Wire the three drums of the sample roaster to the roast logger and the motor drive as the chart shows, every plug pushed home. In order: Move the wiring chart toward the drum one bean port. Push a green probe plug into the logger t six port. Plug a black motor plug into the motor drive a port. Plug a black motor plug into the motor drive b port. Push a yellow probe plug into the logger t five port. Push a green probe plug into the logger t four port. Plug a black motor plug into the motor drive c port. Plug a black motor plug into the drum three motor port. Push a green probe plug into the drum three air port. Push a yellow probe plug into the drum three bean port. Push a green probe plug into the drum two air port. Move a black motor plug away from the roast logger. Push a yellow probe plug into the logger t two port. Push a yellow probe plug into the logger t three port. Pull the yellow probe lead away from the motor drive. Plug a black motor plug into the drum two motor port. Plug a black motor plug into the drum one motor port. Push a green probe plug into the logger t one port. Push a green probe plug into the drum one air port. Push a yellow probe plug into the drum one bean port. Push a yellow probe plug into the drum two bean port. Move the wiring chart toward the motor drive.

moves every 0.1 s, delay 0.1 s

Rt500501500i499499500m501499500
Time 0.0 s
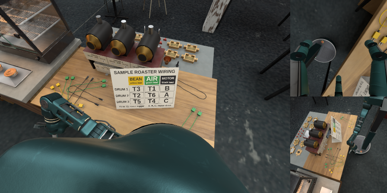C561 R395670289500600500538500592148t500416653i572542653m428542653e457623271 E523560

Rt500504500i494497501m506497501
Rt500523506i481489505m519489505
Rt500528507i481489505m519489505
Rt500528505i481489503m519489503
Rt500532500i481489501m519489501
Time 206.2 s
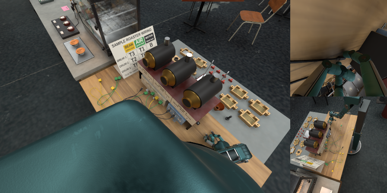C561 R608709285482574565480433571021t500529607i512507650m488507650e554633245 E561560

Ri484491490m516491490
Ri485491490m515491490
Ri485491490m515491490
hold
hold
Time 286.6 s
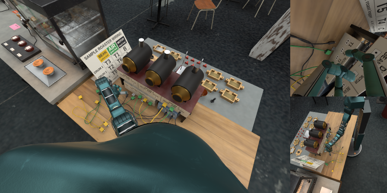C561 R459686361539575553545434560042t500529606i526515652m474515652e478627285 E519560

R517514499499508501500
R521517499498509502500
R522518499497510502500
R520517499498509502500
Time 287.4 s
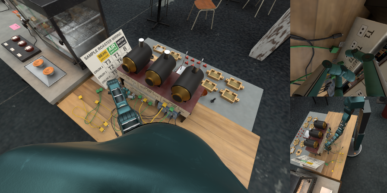C561 R472697360546579540560439552042t500529606i526515652m474515652e483627288 E519560

R502502500
hold
hold
hold
hold
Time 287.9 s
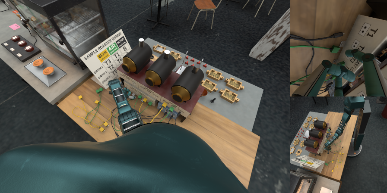C561 R473697360546579539561439551043t500529606i526515652m474515652e483627288 E519560

R500504500
R501509499500499500500
R501514499
R501516499500499500500
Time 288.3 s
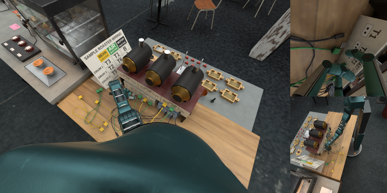C561 R473702360546579539560439552043t500529606i526515652m474515652e483627288 E519560

R500516500
R500516500
R500513500
R500509500
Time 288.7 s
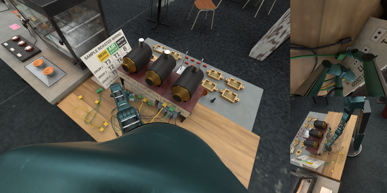C561 R473707360546579540560439552042t500529606i526515652m474515652e482624291 E519560

R500505500500499501500
R500503500
hold
hold
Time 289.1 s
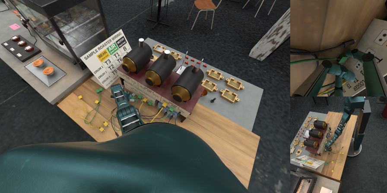C561 R473709360545580540560440553043t500529606i526515652m474515652e482624292 E519560

hold
hold
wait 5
Ri492496502m508496502
Ri484491493m516491494
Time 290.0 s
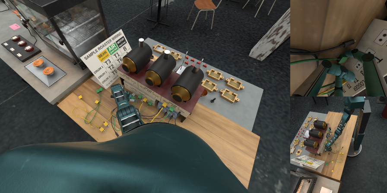C561 R473709360545580540560440553038t500529606i523513654m477513653e482624292 E519560

Ri483490492m517490492
Ri484491491m516491491
Ri484491491m516491491
hold
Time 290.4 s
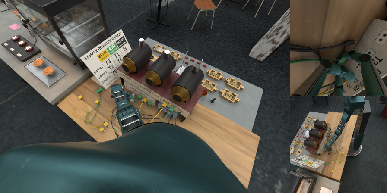C561 R473709360545580540560440553031t500529606i518510651m482510651e482624292 E519560

hold
hold
hold
R500497500
R499495500
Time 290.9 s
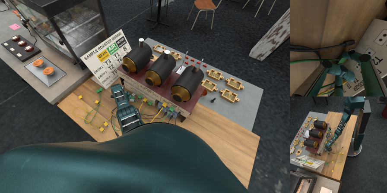C561 R473708360545580540560440553031t500529606i518510650m482511651e482624292 E519560

R496492499500499499500
R492489498501497498500
R487484498502494498500
R484480497502492498500
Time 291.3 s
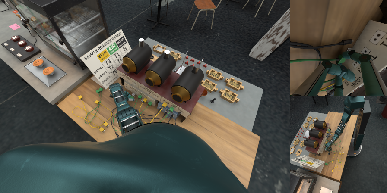C561 R469704360545578543556438555031t500529606i518510650m482510651e481626288 E519560

R482478496503490497500
R482478496503489497500
R484480496503490498500
R486482497503492498500
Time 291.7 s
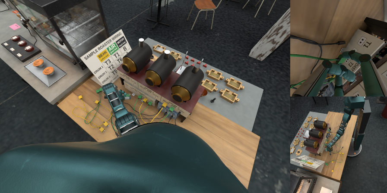C561 R463696358541575552547434559031t500529606i518510650m482510651e480630282 E519560

R489486498502494498500
R490489499501495498500
R494493499501496499500
R496495499
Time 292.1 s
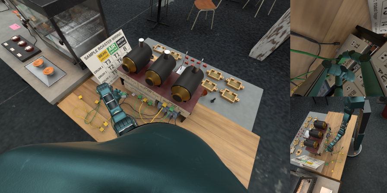C561 R458690358538573557540432561031t500529606i518510650m482510651e479631280 E519560

R498498499500499500500
hold
hold
hold
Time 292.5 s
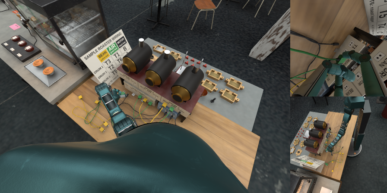C561 R457689357537573558539431562031t500529606i518510650m482510651e479631280 E519560

B498500498
B489500489
B474501476
R501498498 B459501463
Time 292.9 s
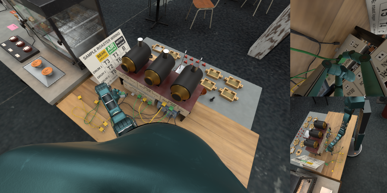C561 R457690356537573557539432562031t500529606i518510650m482510651e479630278 E519560

B448502454
B441503447
B439503444
R500501500 B443503448
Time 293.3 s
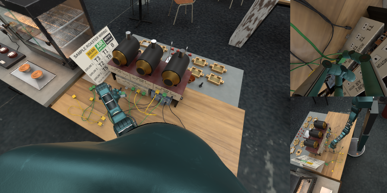C560 R457689358537573558539431561031t500529606i518510650m482510651e479631281 E519560

B451502454
R500502503 B462501465
R500501503500500500500 B476501479
R500501502
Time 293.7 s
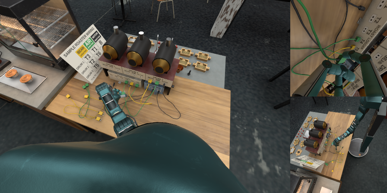C560 R458689358537572558539431561031t500529606i518510650m482510651e480631282 E519560

R500502503
hold
R500501502
hold
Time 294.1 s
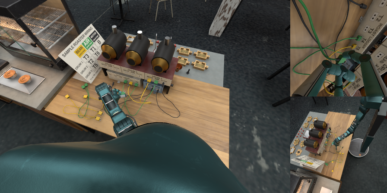C561 R457689357537573558539431562031t500529606i518510650m482510651e479631279 E519560

hold
hold
hold
hold
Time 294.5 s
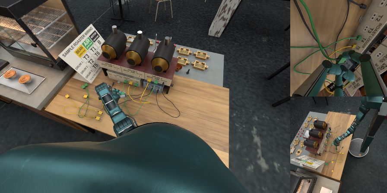C560 R457689358537573558539431561031t500529606i518510650m482510651e479631280 E519560

hold
hold
R503495503499498500500
R508490509499496501500
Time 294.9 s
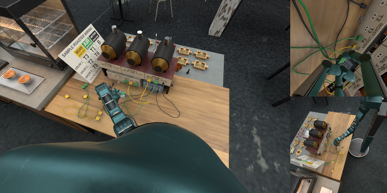C561 R458688359536573558538432563031t500529606i518510650m482510651e480631280 E519560

R513484517498494502500
R518481522496493502500
R520477526495491502500
R521475527495491502500
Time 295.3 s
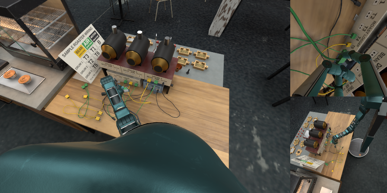C561 R465680368526577558532437570031t500529606i518510650m482510651e483628286 E519560

R519478525496492502500
R516482521497493501500
R512489516498495500500
R508493513499498500500
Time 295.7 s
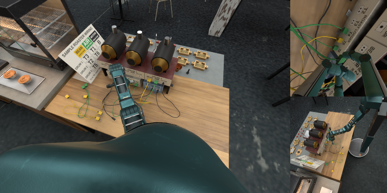C561 R471673376520580556526440576031t500529606i518510650m482510651e486623294 E519560

R504497508
R501499504500500500500
R500500501
hold
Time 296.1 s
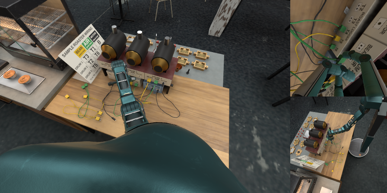C561 R472673378520580556526440576031t500529606i518510650m482510651e486621296 E519560

hold
R500500500
hold
hold
R501501505502500500500
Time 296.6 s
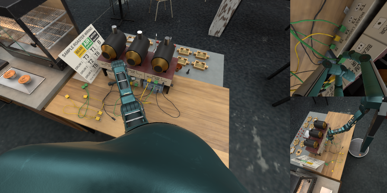C561 R472673378520580557526440575031t500529606i518510650m482510651e486621296 E519560

R503502510503499500500
R504501512
R504500510501500501500
R503500508
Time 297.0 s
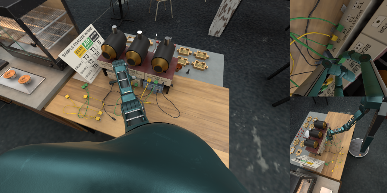C561 R473673382519579559526438574031t500529606i518510650m482510651e487620298 E519560

R502500506
R502500504
R502500503
R501500503
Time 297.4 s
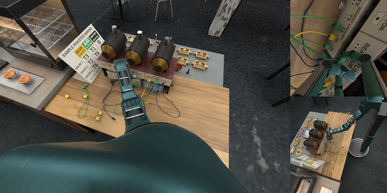C561 R474673384519579559527438574031t500529606i518510650m482510651e487618300 E519560

R501500504
R501499505
R502499506
R502500507
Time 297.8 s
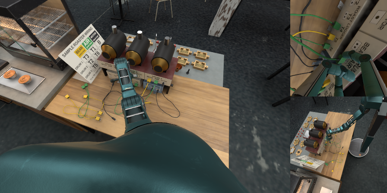C560 R474673386519579559527438574030t500529606i518510650m482510650e487617302 E519560

R503500508
R503500509
R503499509
R503499509
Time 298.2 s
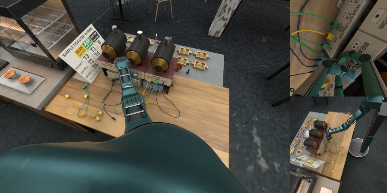C560 R475673387519579558526439574030t500529606i518510650m482510650e487615304 E519560

R503499511501500500500
R504499512
R504499513
R504499513
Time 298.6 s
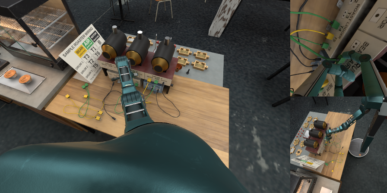C560 R475673389519579558526439574030t500529606i517510650m482510650e487613306 E519560

R503499511
R501499504
R500499500
R500499500
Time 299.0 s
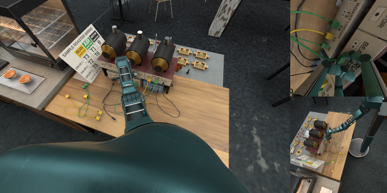C561 R475673388519578559526438574031t500529606i517510650m482511650e487615304 E519560

hold
hold
hold
Ri509505499m491505499
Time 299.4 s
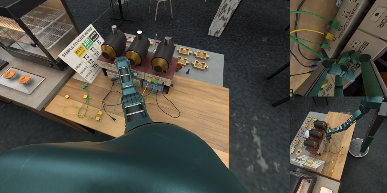C561 R475673388519578559526438574031t500529606i518510650m482511650e487615303 E519560

Ri507504498m493504498
Ri508504498m493504498
R500501499i507504500m493504500
Ri503502503m497502503
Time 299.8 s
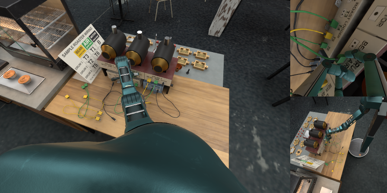C561 R475673388519578559526438574044t500529606i526515648m473516649e487615303 E519560

Ri500500503m500500503
Ri498499503m502499503
R500500500
hold
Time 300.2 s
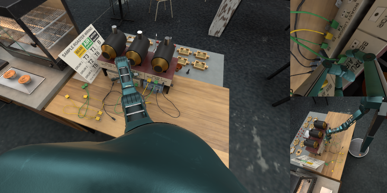C561 R475673388519578559526438574043t500529606i526515652m474515652e487615303 E519560

hold
R500496498
R499493496
R499492494
R500492493501499500500
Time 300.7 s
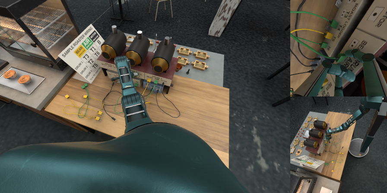C561 R475671387519578559526438574042t500529606i525515652m474515652e487616302 E519560

R500493492
R501495490502499499500
R502496488502499499500
R503497486502498499500
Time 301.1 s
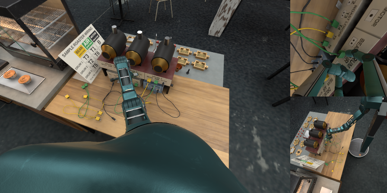C561 R475668382519577561525436573042t500529606i525515652m474515652e488621297 E519560

R503497484503498500500
R504498481503497500500
R505499476504496499500
R507500471505496499500
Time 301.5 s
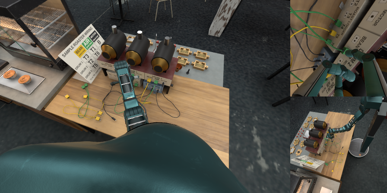C561 R477667374516574566521433571042t500529606i525515652m474515652e490629288 E519560

R508502465506495499500
R509504460506494499500
R509510453504492499500
R511516448501490500500
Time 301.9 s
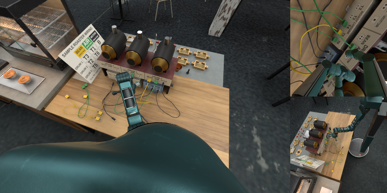C561 R480669358510568572514427567042t500529606i525515652m474515652e496639269 E519560

R516522448498488500500
R521526451495488499500
R522526457494488499500
R521523463493489499500
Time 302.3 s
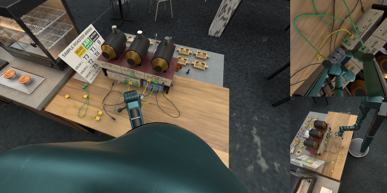C561 R488679337498572569502431572042t500529606i525515652m474515652e503644249 E519560

R519519470494491498500
R516515476495492498500
R512511481496494499500
R508508486496496499500
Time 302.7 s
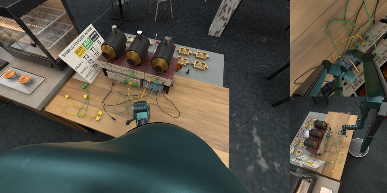C561 R494685327492577563492436576042t500529606i525515652m474515652e505644239 E519560

R505505491497498499500
R504503495498498499500
hold
hold
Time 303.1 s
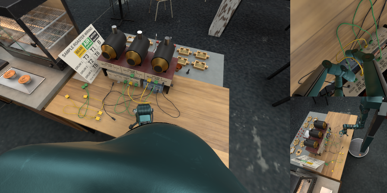C561 R496687323490579560488439578042t500529606i525515652m474515652e505644238 E519560

R500500500
hold
hold
B500500496
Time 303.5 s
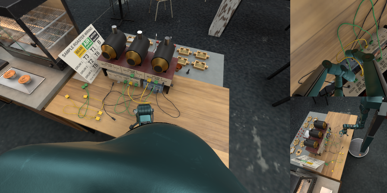C561 R496687323490579560488439578042t500529606i525515652m474515652e505644238 E519560

B501500488
B501500478
B501500469
B502500461
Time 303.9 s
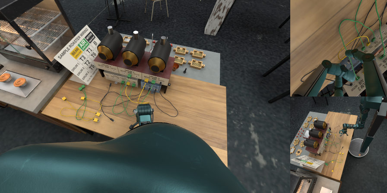C561 R496687323490579560488439578042t500529606i525515652m474515652e505644238 E519560

R501500500 B503500454
B503500446
B503500438
R500500500500501500500 B503500433
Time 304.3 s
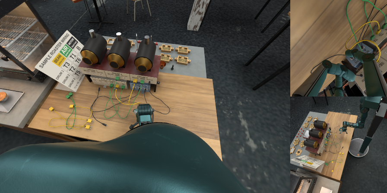C561 R496687323490579560488439578042t500529606i525515652m474515652e505644238 E519560

B504500428
B504500423
R501500500 B505500419
R501500500 B505500416
